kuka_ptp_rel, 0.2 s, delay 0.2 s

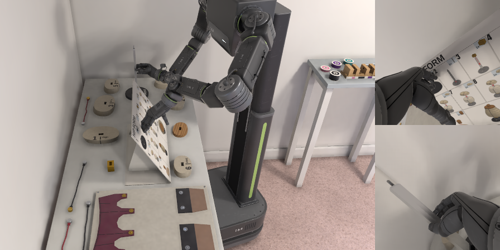R joints -15 35 -30 75 -78 -76 -132, 370 -454 168, 98 -19 5, -19 -98 0, 17, tips 12 24 105, 17 54 105, 4 54 105, -10 53 103, -23 50 92. L joints 64 49 -103 120 18 -69 92, 446 148 235, 0 0 -100, -100 0 0, 81, tips 13 10 103, 18 -89 104, 3 -90 105, -11 -90 102, -24 -88 86. Torso joints 901. Base. Camera 773 1267 1124, -31 -74 -60, -93 36 4

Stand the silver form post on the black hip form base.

R: PTP_REL {A1 -0.32, A2 -1.31, A3 1.74, A4 -1.48, A5 -1.90, A6 1.30, A7 0.89}
R: GRIP(2.5)
